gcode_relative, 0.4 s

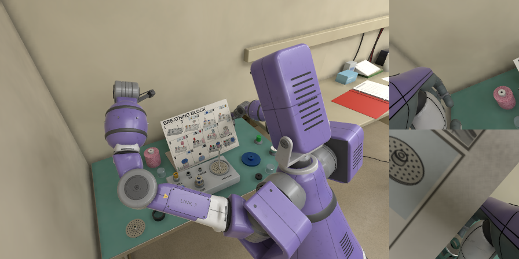R 677 -402 21, 0 0 -100, 100 -8 0, 49, tips 15 15 125, 24 79 126, 7 79 125, -10 40 66. L 599 263 423, 0 0 -100, -100 0 0, 12, tips 17 -28 106, 17 -66 108, 6 -43 74, -10 -41 66. Base. Camera -94 483 910, 63 -48 -61, -65 -76 -7

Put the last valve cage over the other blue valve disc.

T1 G91 G1 X0.0 Y0.0 Z0.0 A0.0 B0.0 C0.0 S29.1
T1 M100 (thumb) 0.0 7.0 0.0
T1 M100 (index) 0.0 -9.6 0.0
T1 M100 (middle) 0.0 -9.3 0.0
